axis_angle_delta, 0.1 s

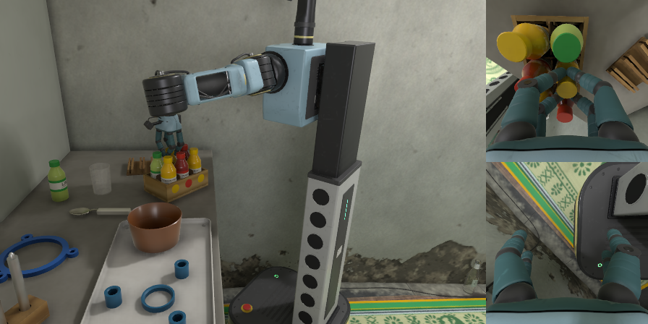R -9 -257 431, -25 0 -97, 0 100 0, 112, tips 19 -66 131, 19 66 131, -19 66 131, -19 -66 131. L 369 287 925, 0 0 -100, 100 -8 0, 0, tips 20 7 131, 19 -9 131, -19 -7 131, -19 7 131. Base. Camera -468 1078 1359, 52 -77 -38, -82 -57 3

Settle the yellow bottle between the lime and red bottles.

right position: 0.0 0.0 0.0; thumb: 0.0 0.0 0.0; index: 0.0 0.0 0.0; middle: 0.0 0.0 0.0; ring: 0.0 0.0 0.0
left position: 0.0 0.0 -0.2; rotation: -0.09 0.31 0.95 0.3; gripper: 1.1; thumb: -0.1 0.9 -0.1; index: 0.0 -0.7 -0.1; middle: 0.0 -0.8 -0.1; ring: 0.0 0.8 -0.1
base: 0.0 0.0 0.0
